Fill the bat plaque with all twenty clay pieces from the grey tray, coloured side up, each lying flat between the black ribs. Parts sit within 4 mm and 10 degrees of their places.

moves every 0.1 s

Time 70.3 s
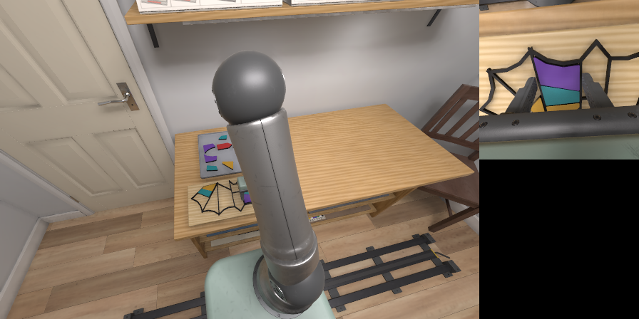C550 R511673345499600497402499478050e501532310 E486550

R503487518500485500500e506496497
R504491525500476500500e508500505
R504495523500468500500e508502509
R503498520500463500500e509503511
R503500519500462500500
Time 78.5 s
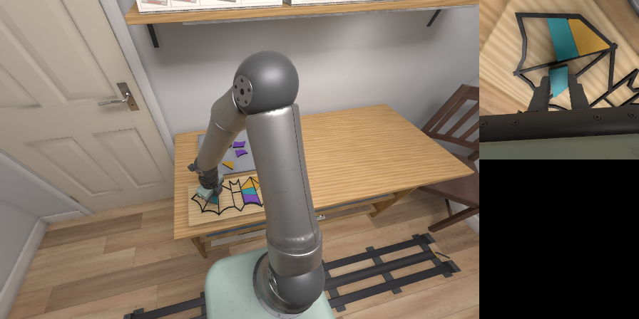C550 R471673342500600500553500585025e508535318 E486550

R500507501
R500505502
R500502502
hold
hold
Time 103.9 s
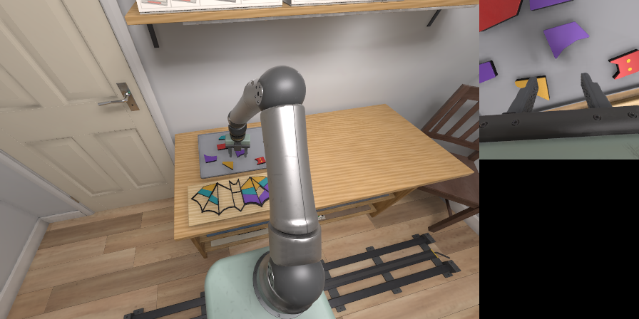C550 R496669401500600502600500502061e519550337 E486550

R474500550499475500500
R474500550500476500500
R474500550500476500500
R475501548500479500500
R477503546500484500500
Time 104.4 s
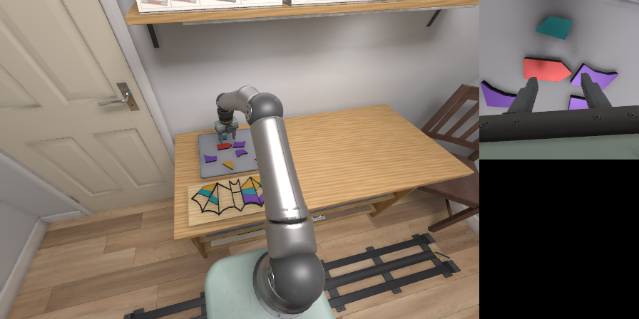C550 R482669429500600500589500546061e514574352 E486550

R481506537500490500500
R487510526501495500500
R493509515
R497505506
hold
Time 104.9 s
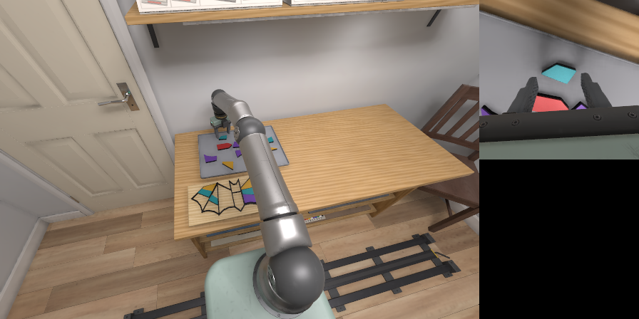C550 R476673441500600500584500555061e507595358 E486550

R500499500500500500500
hold
hold
hold
R500507501
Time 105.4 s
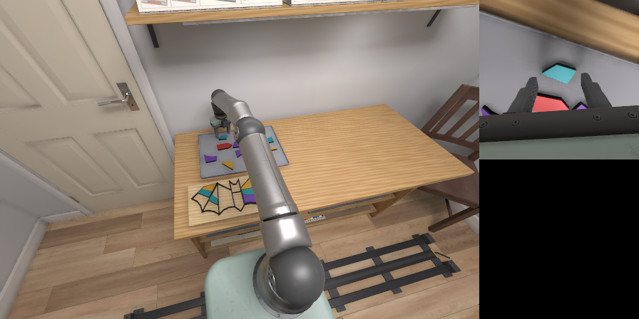C550 R476673441500600500584500555061e506595358 E486550

R500513501
R500512500
R500507500
hold
hold
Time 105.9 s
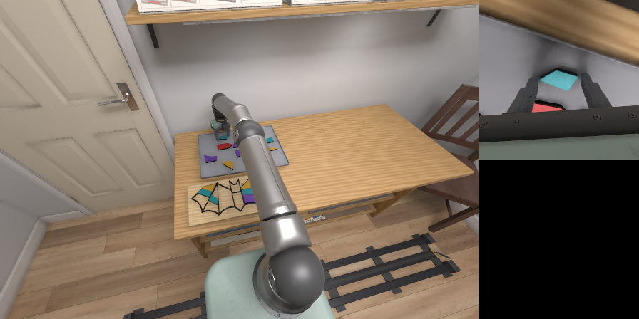C550 R476678441500600500584500555061e506598358 E486550

R500500500500501500460
R500500500500501500460
R500500500500500500460
R500500500500500500490
R500500500500500500490
R500500500500500500490
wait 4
R500492500
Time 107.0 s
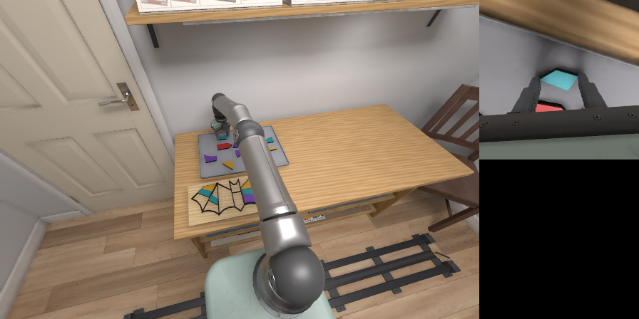C550 R476678441500600500584500554053e506598358 E486550

R501483498
R506479489500498500500
R512482477500496500500
R518487465500493500500
R523494457500489500500e529445482
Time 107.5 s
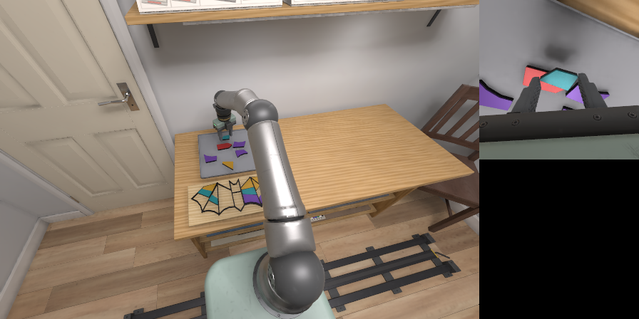C550 R480669432500600501580499559053e513577354 E486550

R526498451499487500500
R527499448499485500500
R527500447499484500500
R528500447499484500500
R528501447499483500500
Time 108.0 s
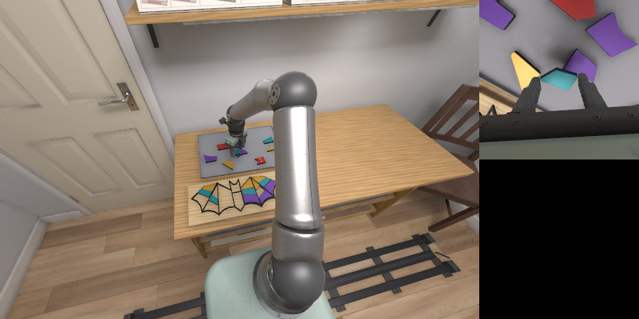C550 R495668404500600501561499579053e527553340 E486550

R527500446499483500500
R527500447499484499500
R528500447499484499500
R528501447499484500500
R528501448499484500500
